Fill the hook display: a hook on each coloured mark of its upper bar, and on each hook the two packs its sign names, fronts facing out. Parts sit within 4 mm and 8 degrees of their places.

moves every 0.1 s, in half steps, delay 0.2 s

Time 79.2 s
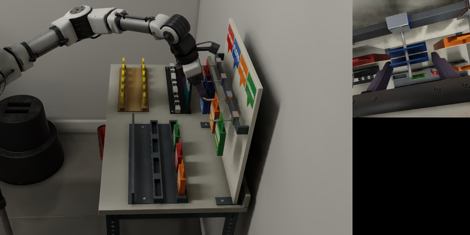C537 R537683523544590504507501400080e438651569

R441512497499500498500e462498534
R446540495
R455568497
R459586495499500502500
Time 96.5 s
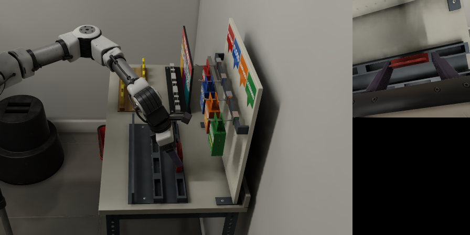C537 R520727497543590503507500400080e442667568

hold
hold
hold
R500498500
R500482500
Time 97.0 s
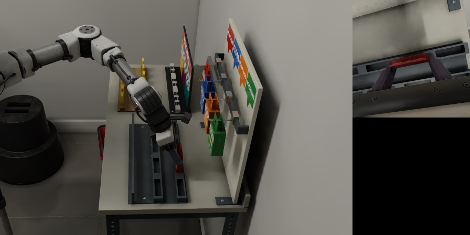C537 R520727497543590503507500400065e442667568

R500462500
R500442500
R500426500e496460499
R501412502e495450497
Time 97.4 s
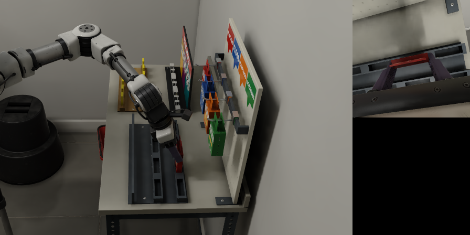C537 R520721497543590503507500400064e442664568

R501402504e494450495
R504404520e488454502
R506414540e479464513
R509432564e469474524
